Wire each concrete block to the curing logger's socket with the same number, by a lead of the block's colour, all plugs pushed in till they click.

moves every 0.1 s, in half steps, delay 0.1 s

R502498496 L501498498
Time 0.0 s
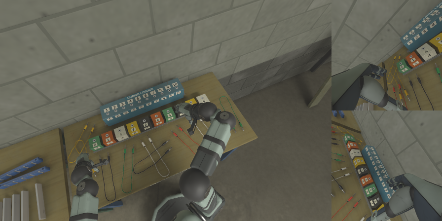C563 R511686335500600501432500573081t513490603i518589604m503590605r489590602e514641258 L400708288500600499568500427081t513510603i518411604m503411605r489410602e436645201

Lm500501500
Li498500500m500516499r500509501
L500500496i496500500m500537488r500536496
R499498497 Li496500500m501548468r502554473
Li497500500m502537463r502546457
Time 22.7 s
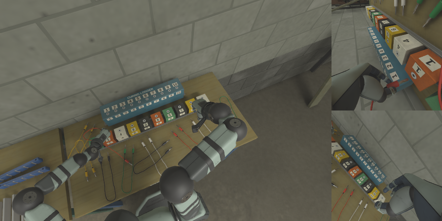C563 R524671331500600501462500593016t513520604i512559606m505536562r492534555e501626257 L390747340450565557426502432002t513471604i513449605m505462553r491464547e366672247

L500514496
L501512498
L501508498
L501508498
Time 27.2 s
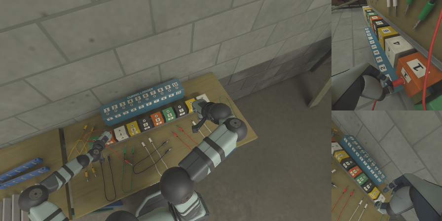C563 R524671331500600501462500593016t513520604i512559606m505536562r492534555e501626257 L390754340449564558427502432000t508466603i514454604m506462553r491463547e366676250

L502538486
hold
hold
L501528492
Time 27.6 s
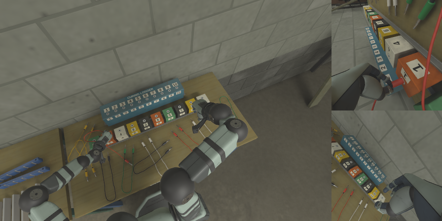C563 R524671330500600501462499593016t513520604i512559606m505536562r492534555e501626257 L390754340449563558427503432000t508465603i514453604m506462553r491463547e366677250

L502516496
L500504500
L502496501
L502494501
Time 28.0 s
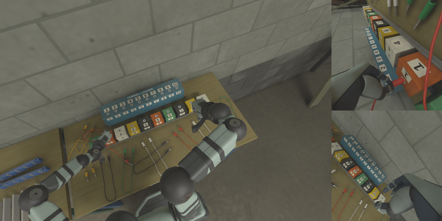C563 R524671331500600500462500592016t513520604i512559606m505536562r492534555e501626257 L390754340449565556426500432000t510465603i515454604m506462553r491463547e367675250

L503496499
hold
hold
hold
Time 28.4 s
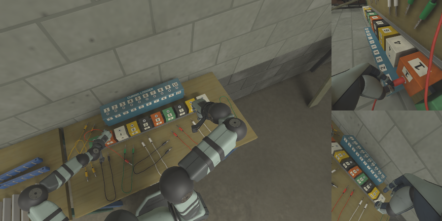C563 R524671331500600501462500593016t513520604i512559606m505536562r492534555e501626257 L390754341449565556426500433000t511465603i515454604m506462553r491463547e367675250

hold
L503496497t503490496i501509496m500500502r500501502
Lt502504500i499497500m500500505r500501504
L503498499t501514501i498488501m500501509r500502507
Lt501515501i498487501m500501507r500501505
L502498496t501514501i498489501r500501504
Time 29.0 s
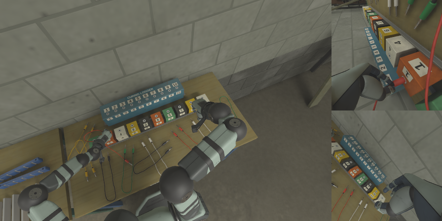C563 R524671331500600501462500593016t513520604i512559606m505536562r492534555e501626257 L390753341449565556426500433008t512475604i514445605m506463561r491465553e367675250

L503494493t501506500i499496500r500501503
L507488488t500501500m499500501e494498493
L511482483t500499500
L515480478498500499500
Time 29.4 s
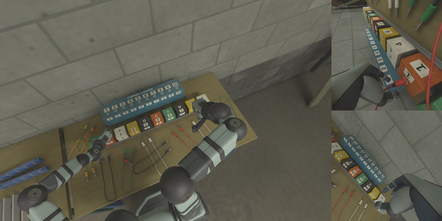C563 R524671331500600500462500593016t513520604i512559606m505536562r492534555e501626257 L392751339449565556426500433016t513481604i513441605m505463562r491466556e366674248

L517480475493498491500
L518482473486496481500
L516488472480496475500
L516492472476496473500
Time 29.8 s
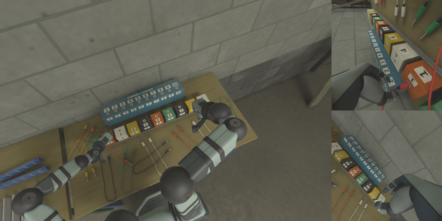C563 R524671331500600501462500593016t513520604i512559606m505536562r492534555e501626257 L396748333456575549428502431015t513480605i513441605m505463562r491466556e365670245

L515496474475494470500
L515498474475494470500
L513502473475496470500
L513506473475496470500
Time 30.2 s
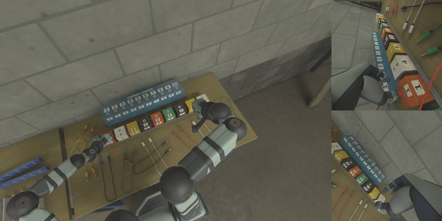C563 R524671331500600501462500593016t513520604i512559606m505536562r492534555e501626257 L399749327472590532431505428015t513480605i513441605m505463562r491466556e364668242

L513508473475494470500
L513510473475494470500
L512512475475494470500
L512516477477496471500e486528498
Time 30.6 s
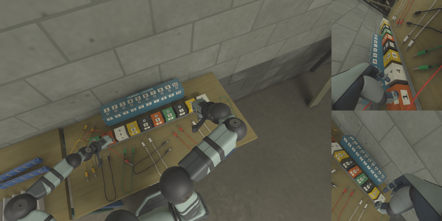C563 R524671331500600501462500593016t513520604i512559606m505536562r492534555e501626257 L403751322492599514436506424015t513480605i513441605m505463562r491466556e361671241

L511518479477496471500e487532501
L509520478475494470500e488532502
L508520480475494470500
L508522480477496471500
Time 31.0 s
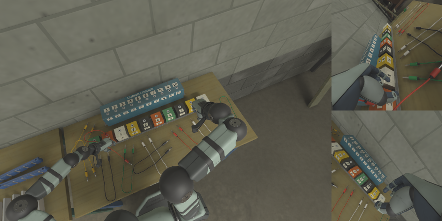C563 R524671331500600501462500593016t513520604i512559606m505536562r492534555e501626257 L405756317513599497440505420015t513480605i513441605m505463562r491466556e359677241

L509524482477496471500
L509526484475494470500
L508530486475494470500
L507530488477494471500
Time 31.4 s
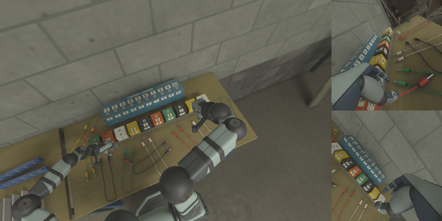C563 R524671331500600501462500593016t513520604i512559606m505536562r492534555e501626257 L408761313535592481444503417015t513480605i513441605m505463562r491466556e358685242

L506530490477494471500
L506530492477496471500
L503526493480496475500
L502518496485496479500
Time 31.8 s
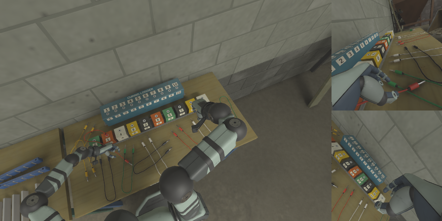C563 R524671331500600501462500593016t513520604i512559606m505536562r492534555e501626257 L409767311551580469447501415015t513480605i513441605m505463562r491466556e358695244

L501508498490498487500
hold
hold
hold
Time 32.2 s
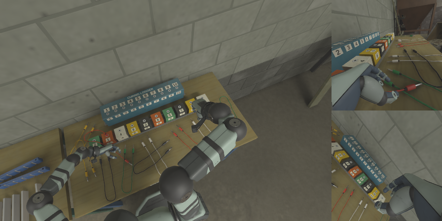C563 R524671331500600501462500593016t513520604i512559606m505536562r492534555e501626257 L410768311558574465449500414015t513480605i513441605m505463562r491466556e358697245

L519502486500504500500t500496500i500502500
L534508475500506500500t500495500i500504500
L542514472502510501500t500496500
L538518475502510501500i500502500
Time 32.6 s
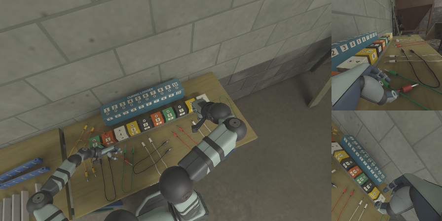C563 R524671331500600501462500593016t513520604i512559606m505536562r492534555e501626257 L414769308557574464446500416011t513477605i513443605m505463562r491466556e358697245

L532524479500510500500t501493498i501506498m500500498r500500498
L524528484500508500500t499500500i500499500m501500500r501500500
L515526491500506500500t500495499i500504499r500500499
L509520495t501492498i501508498m500500498r500500498
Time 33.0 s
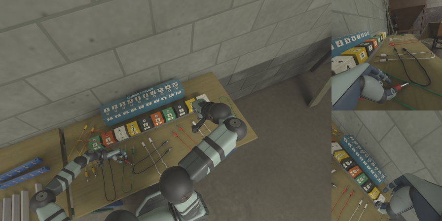C563 R524671331500600501462500593016t513520604i512559606m505536562r492534555e501626257 L420775304554574460440500420006t513474604i513446605m506464562r492466555e360700247

L509510504t501487496i501513496
L511502511t499505501i499497501m500500501r500500501
L515498517t499509502i499492503m500500502
L515500517t498512503i498490503
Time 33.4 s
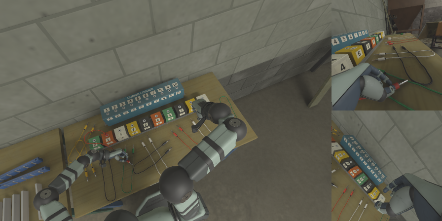C563 R524671331500600501462500593016t513520604i512559606m505536562r492534555e501626257 L422777305554574460440500420000t514469603i514451603m505464561r491466554e363701250

L508506507t498508502i499496501
L503510499t498505501
L500512496t497502500i500501500
L502512494
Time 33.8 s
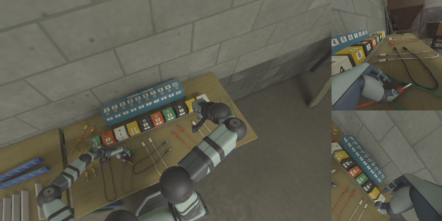C563 R524671331500600501462500592016t513520604i512559606m505536562r492534555e501626257 L423777308554574460440500420013t515480605i512445605m505463562r492466555e364702251

Lt495498499
Lt498496499
Lt500496500
L497504497t501497500
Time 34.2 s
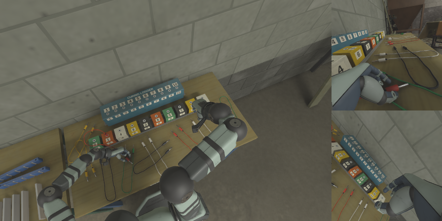C563 R524671331500600501462500593016t513520604i512559606m505536562r492534555e501626257 L424778307553575460439501420011t511478605i513446606m505463562r491466555e364702251

Lt501498500
hold
Lt501499500
hold
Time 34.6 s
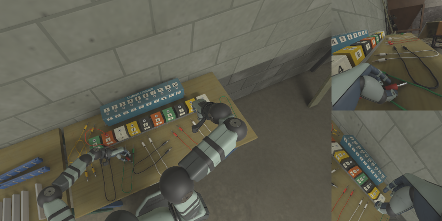C563 R524671331500600501462500593016t513520604i512559606m505536562r492534555e501626257 L424778307553575460439501420009t512476605i513446606m505463562r491466555e364702251

Lr501499501
L499504497498502499500
L499504497498512499500
L501504498497522501500r500500501
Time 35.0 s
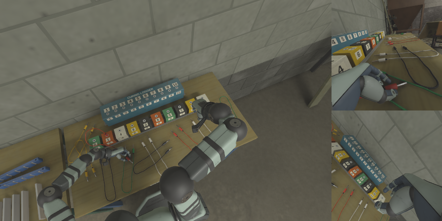C563 R524671331500600501462500593016t513520604i512559606m505536562r492534555e501626257 L423778307552575458437501423009t512476605i513446606m505463562r492466555e365702252

L501504498497528501500
L502504501498526499500t500497500i500504500
L501504498t500494500i501506500
Li501506500
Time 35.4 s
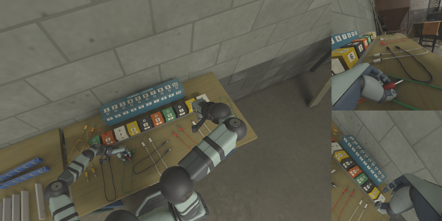C563 R524671331500600500462500593016t513520604i512559606m505536562r492534555e501626257 L424778308545574450425500433007t513475605i513447606m505463562r492466556e371702257

Lt500494500i501505500
Lt500493498i501508498r499500500
Lt501487496i502514495m500500498r500500498
Lt501481493i503520492m500500497
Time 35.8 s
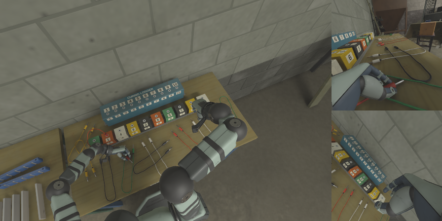C563 R524671331500600501462500593016t513520604i512559606m505536562r492534555e501626257 L424778307545574450425500434003t513472605i513450606m505463562r492466555e371702257

L499500497r500500498
Lm500500497r500500498
Lt501483494i503517494m500500497r500500498
Lt501487496i502513496r500500498
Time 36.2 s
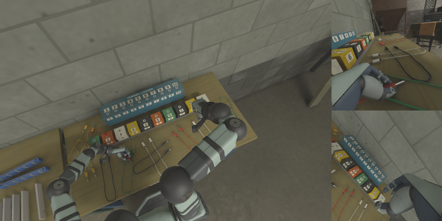C563 R524671331500600501462500593016t513520604i512559606m505536562r492534555e501626257 L424778307545574450425500434002t513471605i513451606m505463558r492466552e371702257

L499500497500502500500t501490497i502510497m500500497r500500498
Lr500500498
L502492496m500500498r500500498
L502480496r500499498
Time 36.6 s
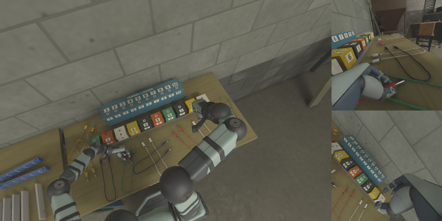C563 R524671331500600501462500593016t513520604i512559606m505536562r492534555e501626257 L423778307544574449425500434002t513472605i514450606m505463555r492466550e371702257

L501464498
L501452498502500501500
L502436496505500504500
L502424496510500508500e482448482
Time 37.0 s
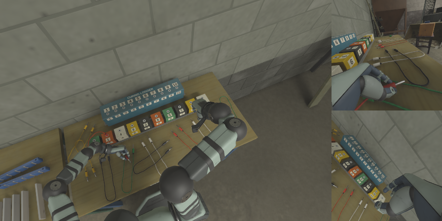C563 R524671331500600500462500593016t513520604i512559606m505536562r492534555e501626257 L424769307543575450425500434002t513472605i514450606m505463555r492465549e368695256

L501410498515500515500i501511496
L498400499522500520500t501488497i501513496m500499499r500499499
L497396501526500521500t501487496i501514495
L496396505526498521500t502485495i503515494
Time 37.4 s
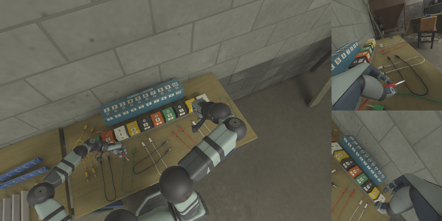C563 R524671331500600500462500593016t513520604i512559606m505536562r492534555e501626257 L423752308535585460425500434003t513472605i513450606m505463554r492464548e365678249

L494394508525498523500t502483494i503517494m500500499r500500499
L493398512525500523500t502481493i503518493
L492400514525500523500t502482494i502517493
L489400517526500521500t501487496i502513495m500500499
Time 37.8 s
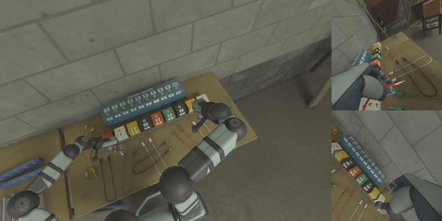C563 R524671331500600500462500593016t513520604i512559606m505536562r492534555e501626257 L420728312518596480425500433002t512471605i513451606m506462553r492464547e367661242

L486402518526500521500t502491498i502510497e523446475
L485402522525500523500m500500501
L485404522525500523500t502490497r500500501
L485402522525500523500t501489497
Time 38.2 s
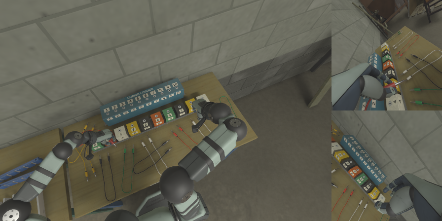C563 R524671331500600501462500593016t513520604i512559606m505536562r492534555e501626257 L417710317504600496425500433003t513472605i514450606m506462553r492464547e373649236

L485404522526500521500
L485404522526500521500
L485406522526498521500
L484404524527498524500
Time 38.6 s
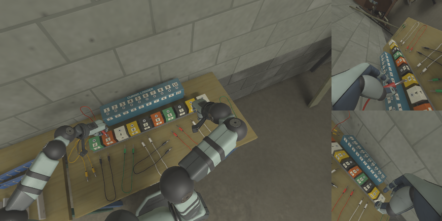C563 R524671331500600501462500593016t513520604i512559606m505536562r492534555e501626257 L413690323488598515425501433003t513472605i514450606m506462554r492464548e381640231

L480408528527500524500
L477410534527500524500
L472422542526500521500
L464430552526498521500
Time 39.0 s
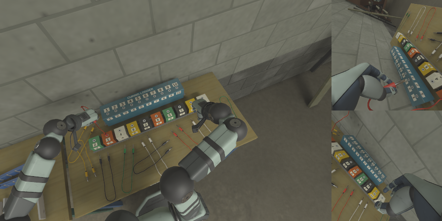C563 R524671331500600501462500593016t513520604i512559606m505536562r492534555e501626257 L407668332470589535426501433003t513472605i514450606m506462554r492464548e390635230

L457460562526498521500i501512496
L453492572528500522500t502487496i502514495
L455528572526500521500t502486495i502515494m500500499r500500499e490528541
L463556565526498521500t502484495i503516494e480532537
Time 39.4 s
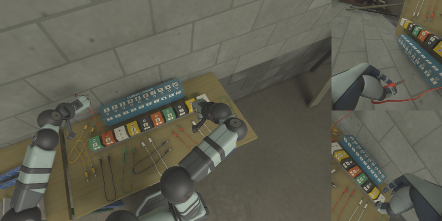C563 R524671331500600501462500593016t513520604i512559606m505536562r492534555e501626257 L399664345458577548426501433003t513472605i513451606m506462554r492464548e393637237

L473578556521498517500
L480588548513500512500
L489594543507500505500t501487496i501513496
L493598538t501490497i500510497
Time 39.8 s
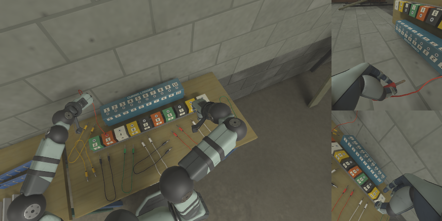C563 R524671331500600501462500593016t513520604i512559606m505536562r492534555e501626257 L393680358450566557426501433003t513472605i514451606m506462553r492464547e390645245

L494600536
L492598536m500500501r500500501
L493600534
L493600532e494566545
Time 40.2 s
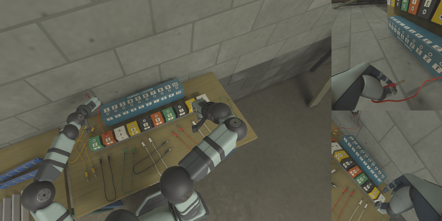C563 R524671331500600501462500593016t513520604i512559606m505536562r492534555e501626257 L391702366450565557426501433003t513472605i513450606m506462553r492464548e389656255

L495602528e495572543
L495604524
L498598516
L498586510
